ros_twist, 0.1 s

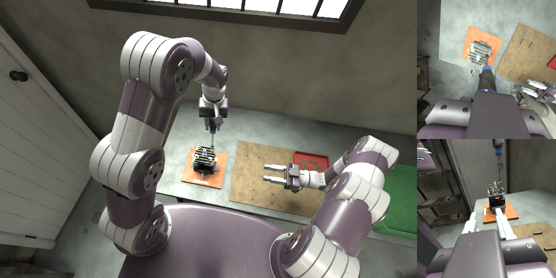R 373 -152 979, 0 100 -8, 100 0 1, 40. L 448 90 1133, -3 -1 -100, 17 -99 0, 31. Base. Camera 11 13 1718, 54 11 -84, 21 -98 0

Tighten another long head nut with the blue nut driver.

right_twist: {linear: {x: 0.000, y: 0.000, z: 0.000}, angular: {x: 0.00, y: 0.00, z: 0.00}}
right_gripper: {position: 0.040}
left_twist: {linear: {x: -0.001, y: 0.000, z: 0.000}, angular: {x: 0.01, y: -0.07, z: -0.68}}
left_gripper: {position: 0.000}
cmd_vel: {linear: {x: 0.000, y: 0.000}, angular: {z: 0.00}}
